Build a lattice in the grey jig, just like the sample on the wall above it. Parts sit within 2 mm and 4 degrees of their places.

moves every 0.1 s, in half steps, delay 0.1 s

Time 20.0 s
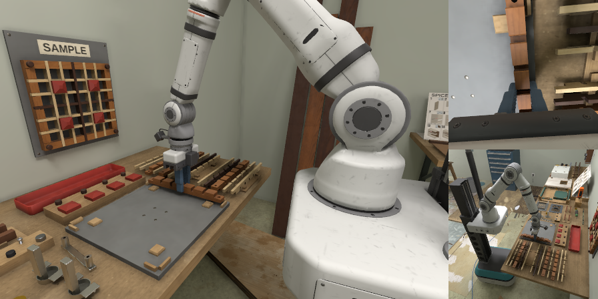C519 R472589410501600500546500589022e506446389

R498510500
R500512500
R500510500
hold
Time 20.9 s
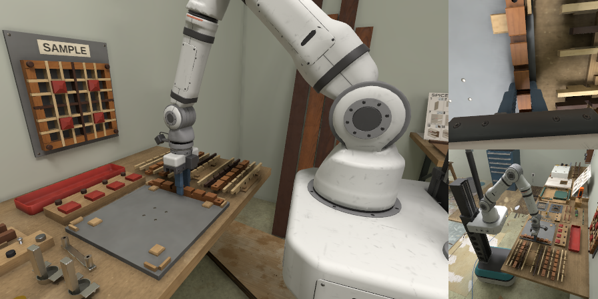C519 R471590410500600500547500588022e505447390

R500500500500500500510
R500500500500500500509
hold
hold
R500494500
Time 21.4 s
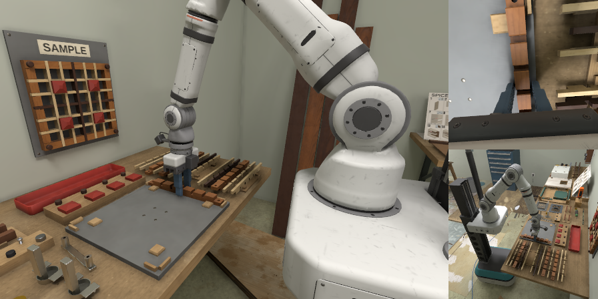C519 R471591410500600500547500588031e505447390

R502484500
R502468502500502500500
R499448506500506500500
R490442515500514500500
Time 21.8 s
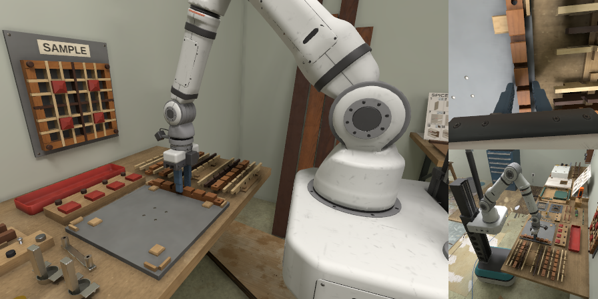C519 R471585411500600500548500588031e508444388

R481456530502526500500
R475480542500534500500
R473494547500538500500
R473498547500540500500
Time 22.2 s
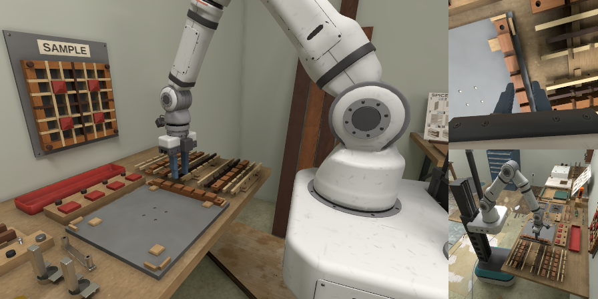C519 R467579418500600500565500576031e510443389

R473500545500540500500
R473500545500540500500
R473500545500540500500
R471500545500540500500
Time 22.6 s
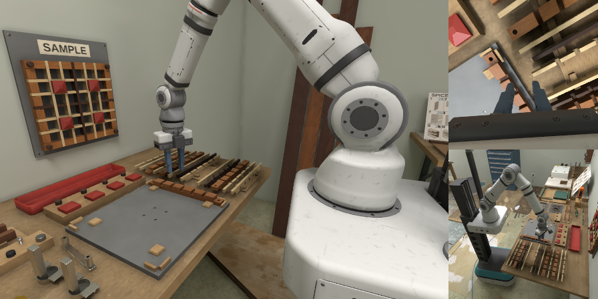C519 R461579427501600500584500555031e508447394

R471500545500540500500
R473500547500540500500
R473498547502538500500
R473500545502538500500
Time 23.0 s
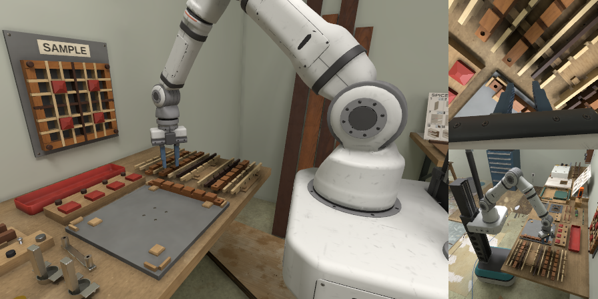C519 R456579436501600500595499530031e506451398

R471500545500540500500
R473500545500540500500
R473498545500540500500
R473498545502538500500
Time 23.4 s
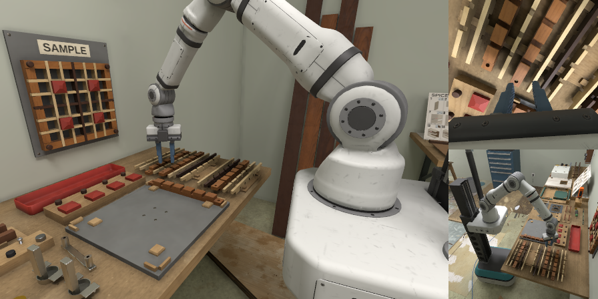C519 R450579445501600500600499503031e503457403

R471500545502538502500
R471500545500540502500
R473500545500540500500
R473500545500538500500
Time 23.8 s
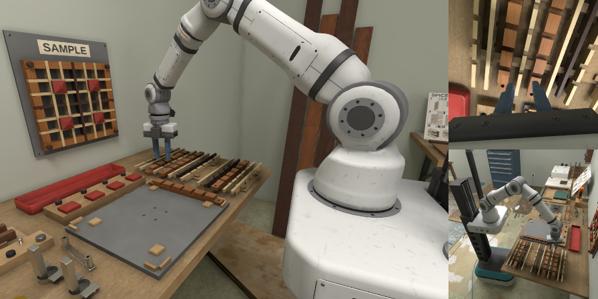C519 R445579455501600500597499475031e501463407

R476502540502534500500
R481504532500530500500
R485510525500522500500
R490514517500514500500
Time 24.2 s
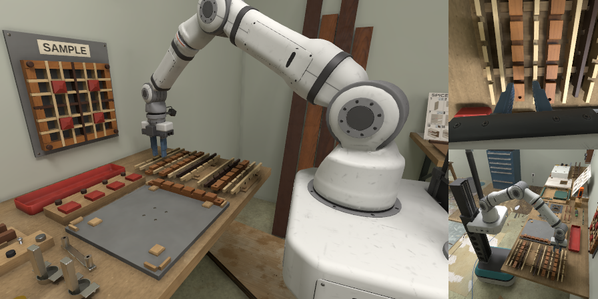C519 R440580462501600500590499456031e499470411

hold
R500502502
hold
hold
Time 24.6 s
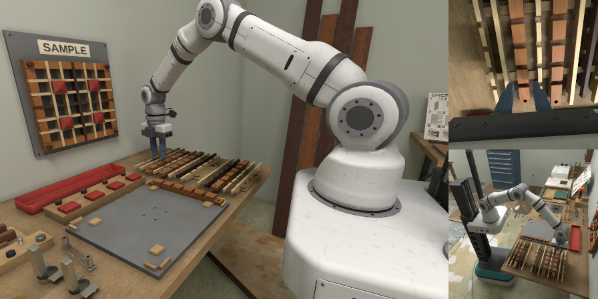C519 R440581463501600500588499453031e498471411

R508508519
R518516538
R530528557500502502500
R534532562
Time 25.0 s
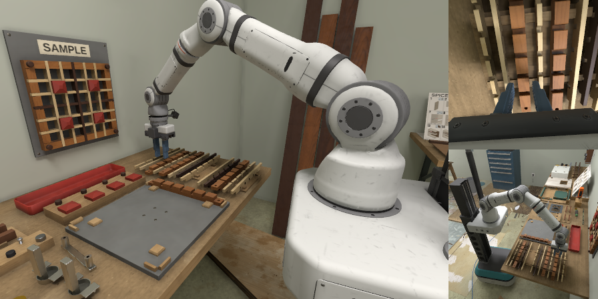C519 R443584469501600500588499453031e499475415

R531534552
R520532538
R510526519
R503518510
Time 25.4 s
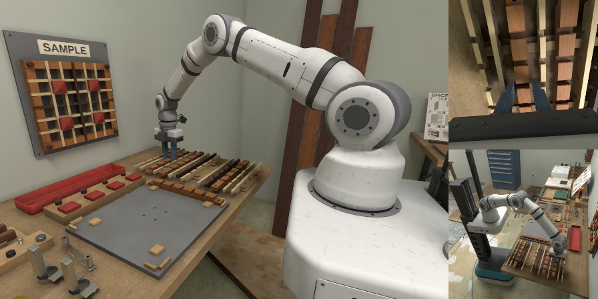C519 R447591477500600500588500453031e501481421

R502510502
hold
hold
R500498500502500500470
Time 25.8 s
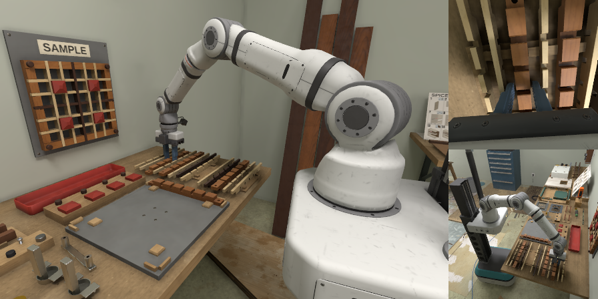C519 R447592477500600500588500453031e501481421

hold
hold
hold
hold
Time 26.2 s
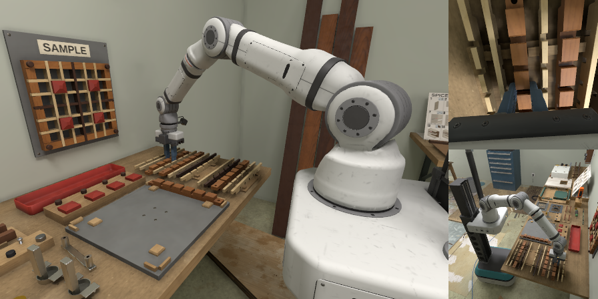C519 R447592477500600501588500453022e501481421

hold
R500498500
R500488500
R500474500
R500454498
R501442492500496500500
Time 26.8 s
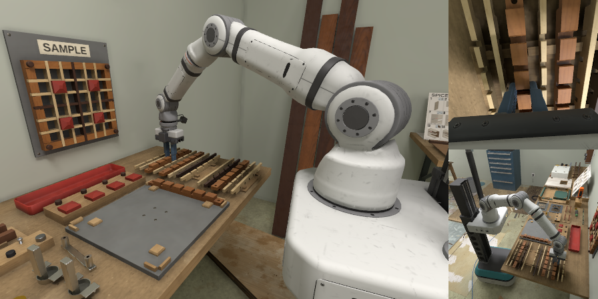C519 R447588477500600501588500453022e502478420

R500440466500486500500
R499452436500476500500
R496470409500468500500
R495488397498462500500
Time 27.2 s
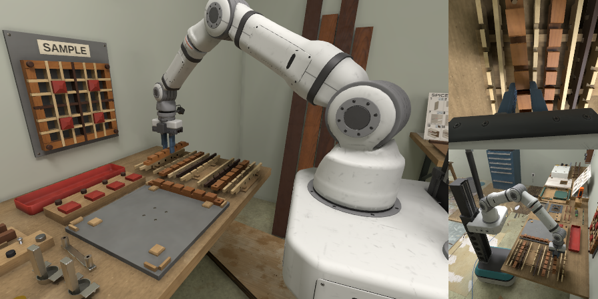C519 R447578467500600501594501466022e503467413

R495498393498460498500
R495500393498460498500
R495498393500462500500
R497500393500462500500
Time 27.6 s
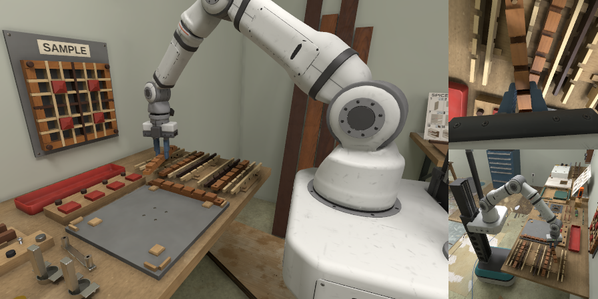C519 R446578445500600500600500493022e502458402

R497500393500460500500
R495500393498460500500
R495498393498460500500
R495498393498462500500
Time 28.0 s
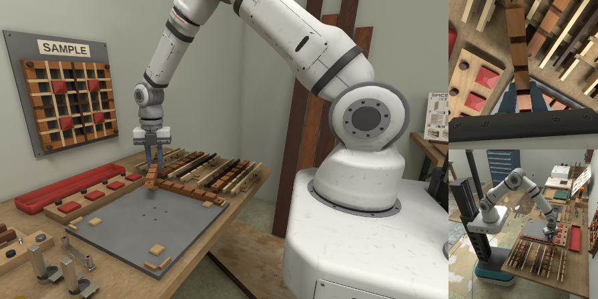C519 R445578424500600500598500520022e501452391

R495498393500462500500
R495500393500460500500
R497500393500460500500
R495498395498460500500
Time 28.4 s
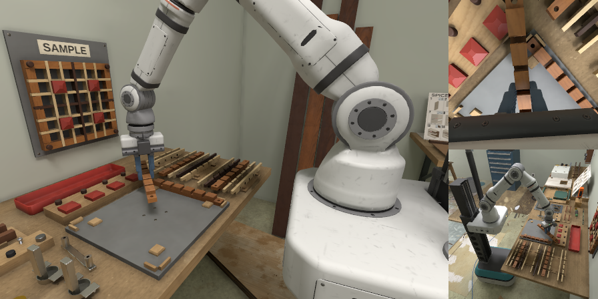C519 R444578403500600501589500546022e500447380

R495498395498462500500
R495500393500462500500
R495500393500460500500
R497498393500460500500
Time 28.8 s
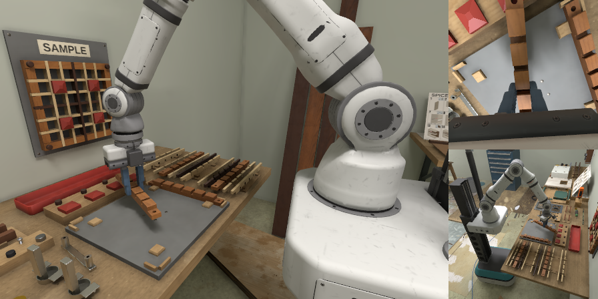C519 R443578381500600501573499568022e499445368

R495500395498460500500
R497504397498462500500
R497516411500468500500
R497528431500476500500
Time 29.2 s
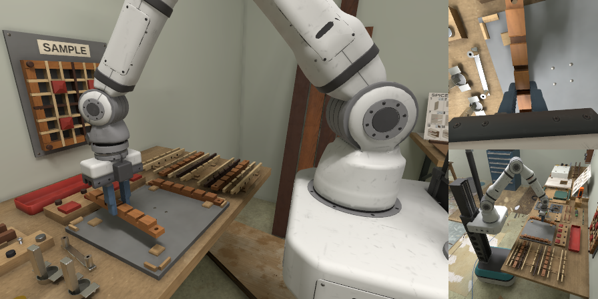C519 R443579361500600501553499585022e498445358

R498534458498484500500
R498532480498492500500
R500520496
hold
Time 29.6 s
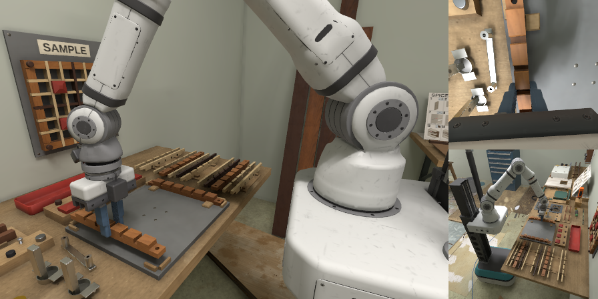C519 R442585356500600500547500588022e494449355

hold
R500498500
hold
R500502500
R500506502
R498510502
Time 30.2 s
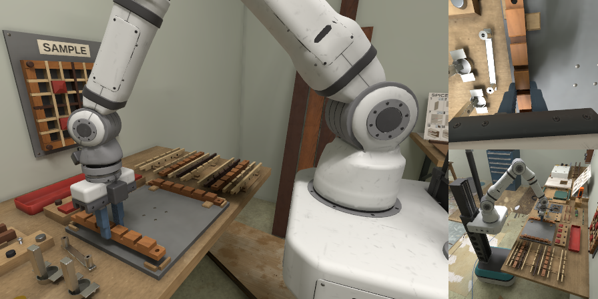C519 R442586356500600500547500588022e493449355

R498512502
R500512500
R502512500
R502510500
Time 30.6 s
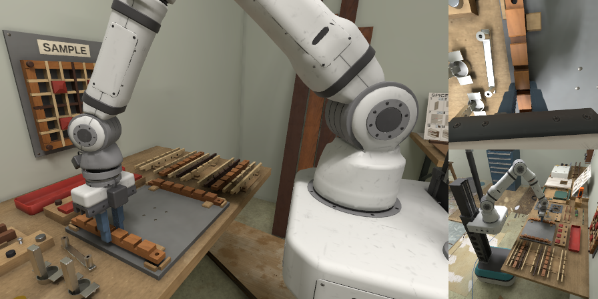C519 R442588356500600500547500588022e492451355

R500510500
R500512500
R500510500
R500506500
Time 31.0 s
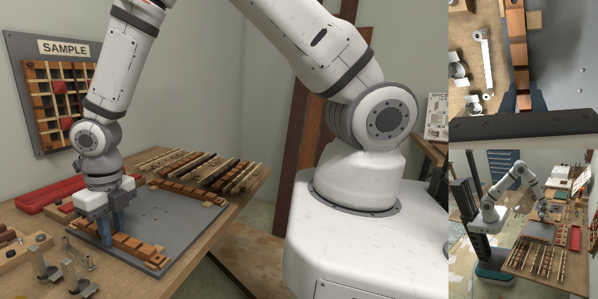C519 R442590356500600500547500588022e491452355

hold
hold
R500500500
hold
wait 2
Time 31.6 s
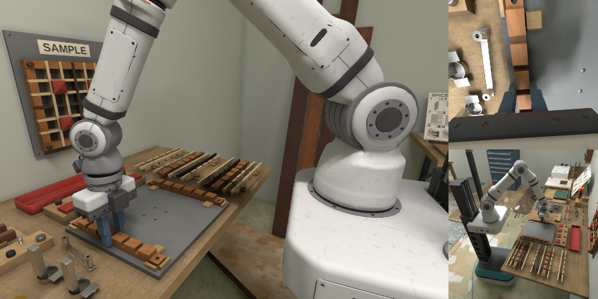C519 R442590356500600500547500588022e491452355

R500500500500500500510
R500500500500500500509
hold
hold
R500496500
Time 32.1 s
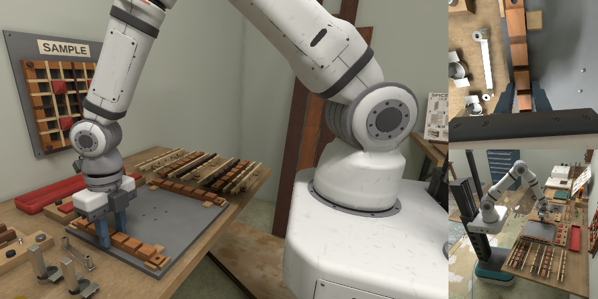C519 R442590356500600500547500588031e491452355

R500486500
R502470500
R507450507500504500500
R516440516500510500500
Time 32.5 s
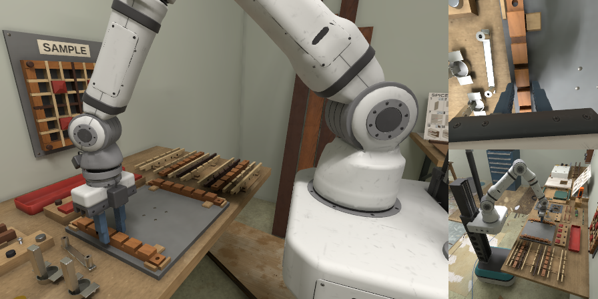C519 R442585356500600500548500588031e494448355

R530454537500522500500
R544478555500534498500
R554494564500540498500
R556498564500540500500
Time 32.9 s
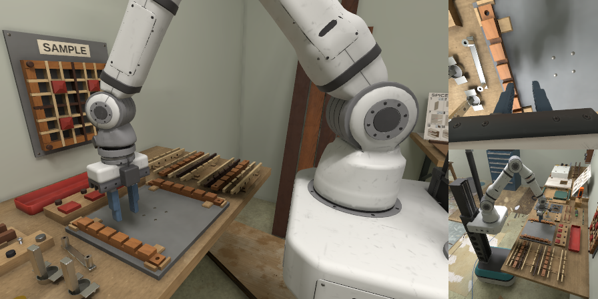C519 R450579366501600500564500577031e501442360

R556500564502540500500
R553500566502540500500
R553500566500540500500
R553498566500540500500
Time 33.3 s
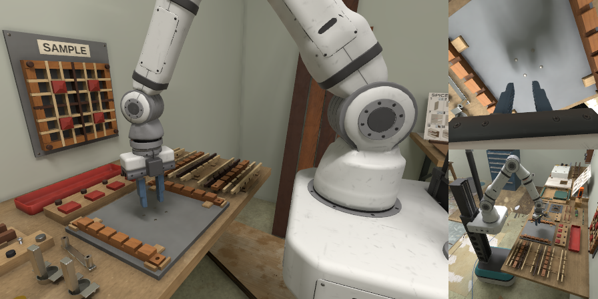C519 R461579379500600500583500556031e506439368

R553500566500540500500
R554500564500538498500
R554500564500540498500
R553498566502540500500
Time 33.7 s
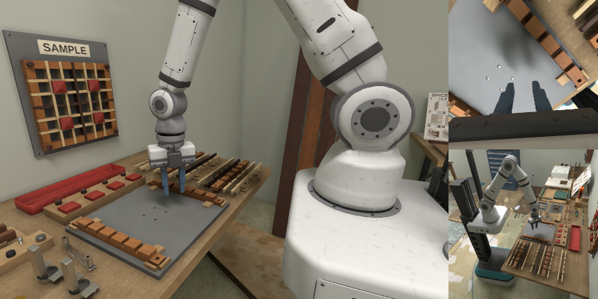C519 R472579392500600500595500531031e511437375

R554500564502540500500
R554500564500538500500
R554500564500540500500
R553500566500540500500
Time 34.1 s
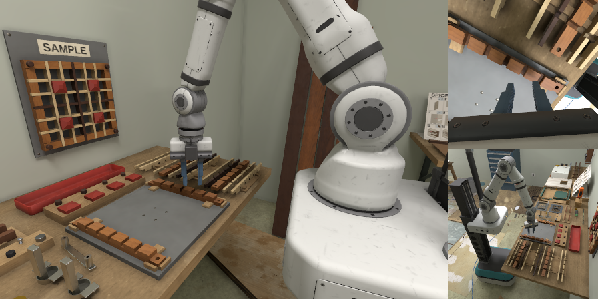C519 R482579404500600500600500504031e517436383

R553500566502540500500
R553500566502540498500
R556500564500540498500
R554500562500538500500
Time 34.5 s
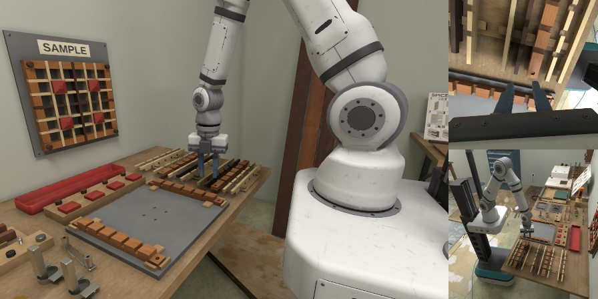C519 R493579418500600500597500476031e523436391

R548500557500534500500
R541502551502530500500
R530510537500524498500
R521516526500516500500
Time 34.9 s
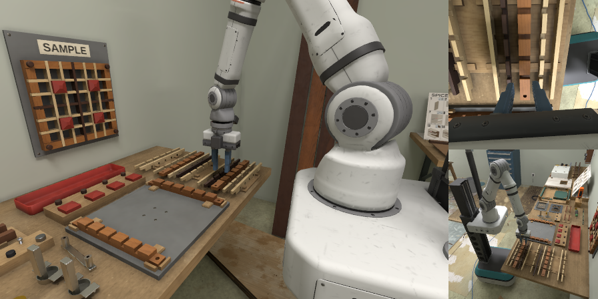C519 R501580428500600500590500456031e528437397

R511512513500508500500
hold
hold
hold
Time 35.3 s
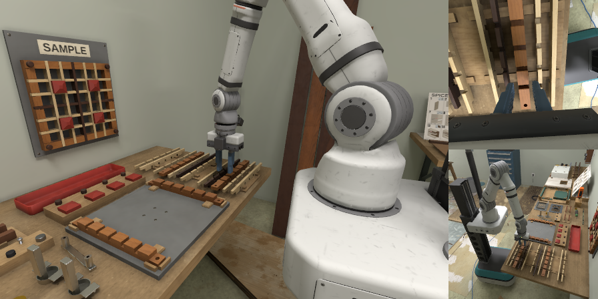C519 R503581429500600500588500453031e528438399

R502500502
R508508517
R518516536
R527526553
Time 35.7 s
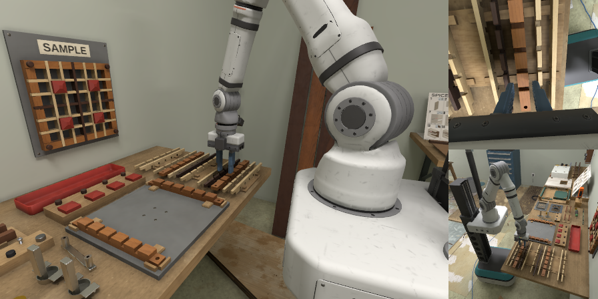C519 R504583432500600500588500453031e528439402

R532530560
R529532553
R520532538
R510528519
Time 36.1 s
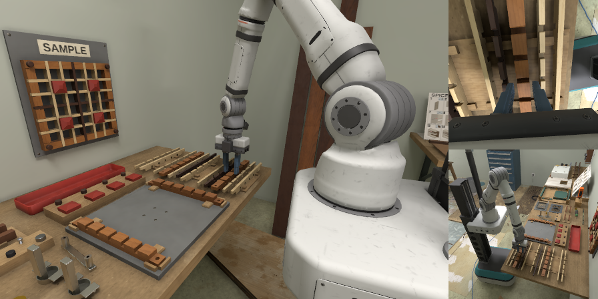C519 R510589443500600499588500453031e529445411

R503518508
R502508502
hold
hold
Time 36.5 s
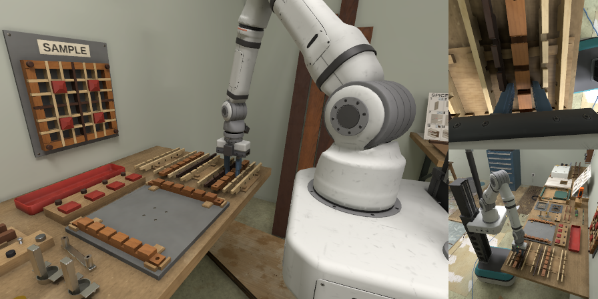C519 R510591444500600500588500453031e529447413

R500500500500500500470
hold
hold
hold
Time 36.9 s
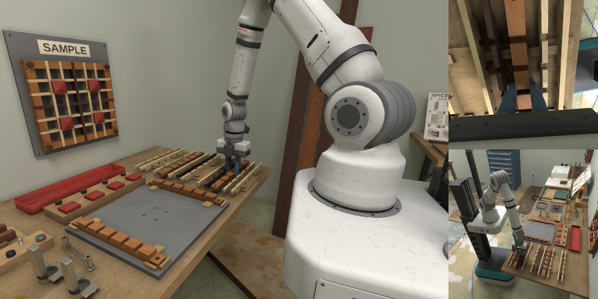C519 R510591444500600500588500453022e529447413

R500498500
R500488500
R500474498
R500452498
R497438490
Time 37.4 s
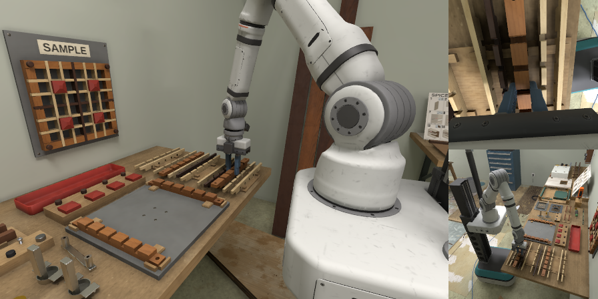C519 R510587444500600500588500453022e531443410

R486442460
R474456425
R465476398
R461490389
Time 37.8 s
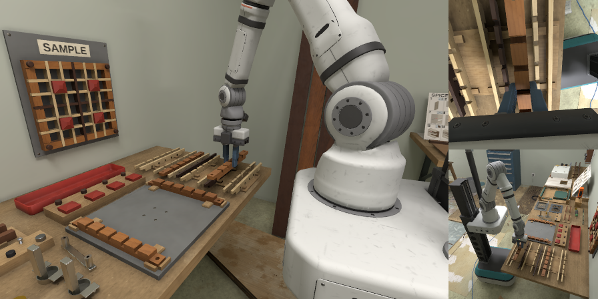C519 R506578431500600500588500453022e531435398

R460500385
R460500383
R458500383
R460500383
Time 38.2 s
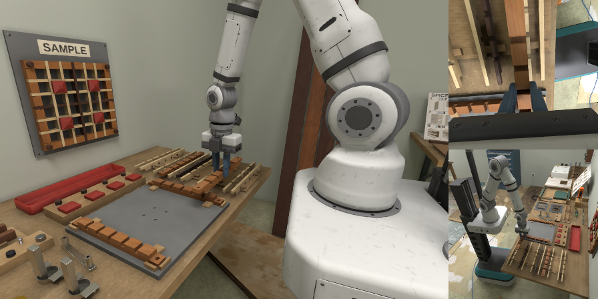C519 R498577408500600500588500453022e526432386

R458500385
R460500383
R460502383
R460504385
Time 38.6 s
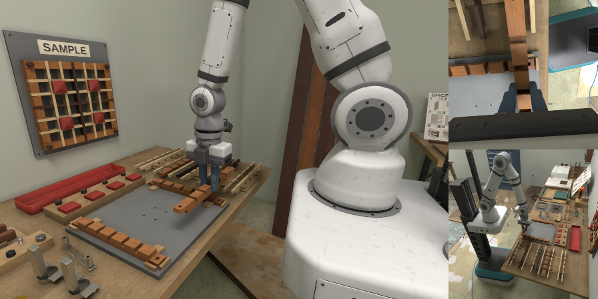C519 R490578385500600501588500453022e520431372

R464514402
R472526423
R483534454
R490532477
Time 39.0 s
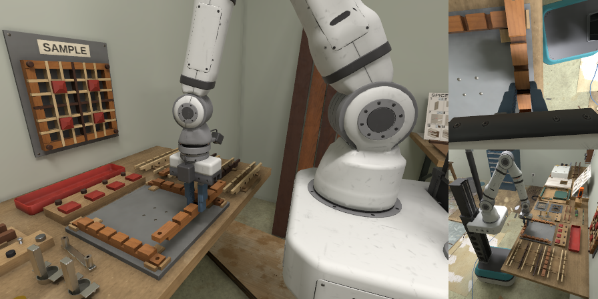C519 R485582369500600500588500453022e512434364

R497522494
hold
R500500500
hold
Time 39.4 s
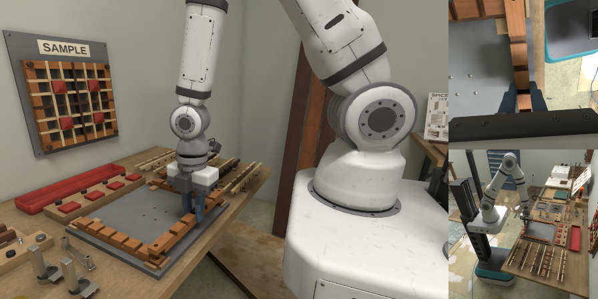C519 R484585369500600500588500453022e509436364

hold
R500502500
R500506502
R500510502
R502510502
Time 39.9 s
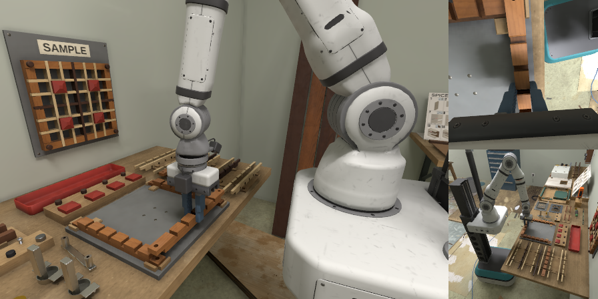C519 R484585369500600500588500453022e508437364

R502512500
R502512500
R500512500
R500512500
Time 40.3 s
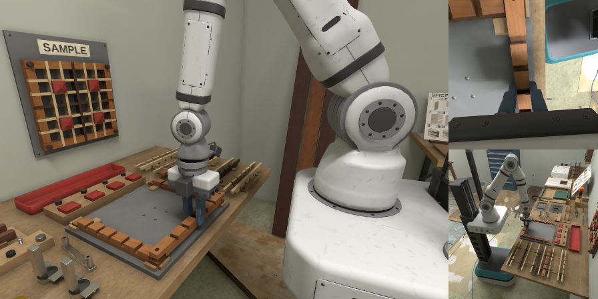C519 R484588369500600500588500453022e506439365

R500512500
R500514500
R500510500
R500506500
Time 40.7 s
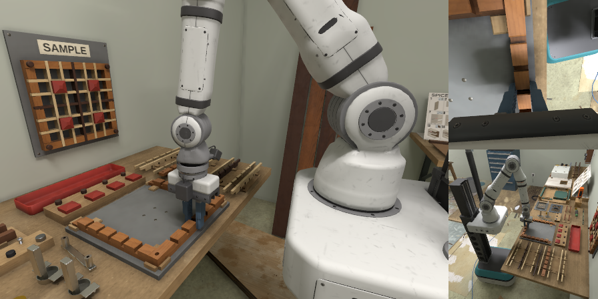C519 R484590369500600500588500453022e504440365

hold
hold
R500504500
R500502500502500498510
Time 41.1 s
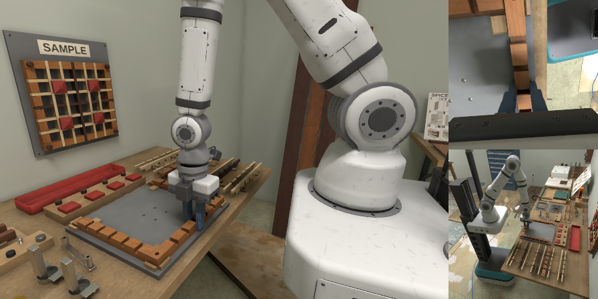C519 R484590369500600500588500453022e504440365

R500502500502500498509
hold
hold
R500496500
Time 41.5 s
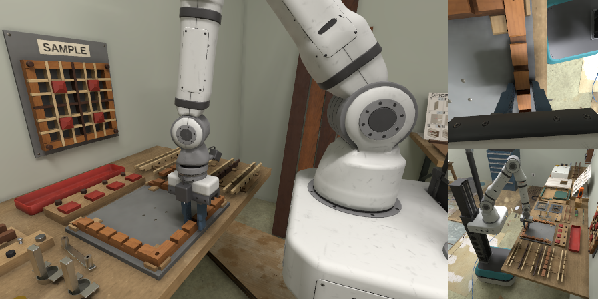C519 R484590369501600501588500453031e504440365

R500484500
R500468502
R497450508
R494442521
